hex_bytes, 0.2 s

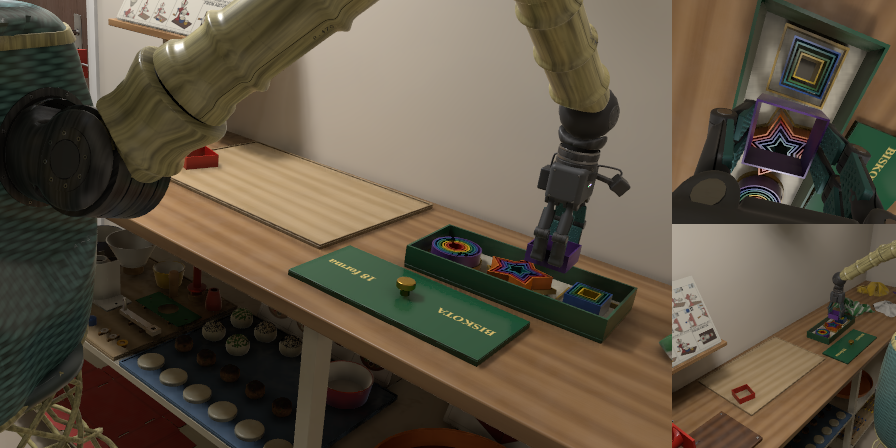R 409 438 1074, -1 100 1, -58 0 -82, 68. Base. Camera 533, 3 37 93, 100 -9 0

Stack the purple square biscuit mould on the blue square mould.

A0784383D7FC80284A6E8800800800
